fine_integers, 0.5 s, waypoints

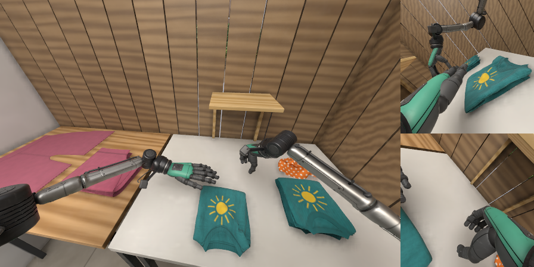R 572 -115 911, -1 0 -100, 94 34 -1, 44, tips 15 18 124, 21 76 125, 4 76 125, -13 77 121, -28 78 109. L 474 94 856, -1 -47 -88, -1 88 -47, 30, tips 56 -104 74, 27 -144 97, 4 -153 102, -18 -144 97, -40 -123 85. Base. Camera 143 17 1341, 83 13 -54, 15 -99 -1
57245,-11512,91141,-17925,-25680,51,4355,1510,1774,12389,2079,7628,12535,409,7632,12516,-1284,7670,12142,-2773,7844,10908,47353,9384,85553,95,-30390,7579,2991,5604,-10359,7413,2685,-14364,9664,391,-15336,10158,-1810,-14427,9747,-3961,-12257,8489,0,0,0

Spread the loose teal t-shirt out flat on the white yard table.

56763,-11709,91446,-17926,-25735,-54,4368,1517,1767,12390,2077,7633,12533,411,7637,12512,-1281,7675,12138,-2768,7862,10907,46914,9199,85840,72,-30454,7557,3018,5537,-10427,7503,2676,-14333,9696,391,-15333,10163,-1801,-14401,9768,-3966,-12328,8460,-146,-40,8
